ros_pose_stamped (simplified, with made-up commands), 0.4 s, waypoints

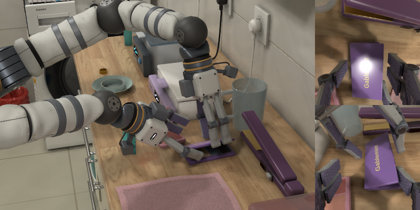R 499 309 32, 44 70 -57, 76 -62 -18, 93. L 542 340 42, 30 -11 -95, 74 -61 30, 71. Camera 985 -566 641, -48 75 -46, 85 53 -3
right_pose: {position: {x: 0.4987, y: 0.3094, z: 0.0319}, orientation: {x: -0.817, y: -0.341, z: -0.380, w: 0.269}}
right_gripper: {position: 0.0930}
left_pose: {position: {x: 0.5424, y: 0.3397, z: 0.0422}, orientation: {x: 0.889, y: 0.428, z: 0.111, w: 0.118}}
left_gripper: {position: 0.0706}

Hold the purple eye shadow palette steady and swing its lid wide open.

right_pose: {position: {x: 0.4986, y: 0.3094, z: 0.0269}, orientation: {x: -0.817, y: -0.341, z: -0.380, w: 0.269}}
left_pose: {position: {x: 0.5424, y: 0.3399, z: 0.0384}, orientation: {x: 0.903, y: 0.424, z: 0.032, w: -0.055}}
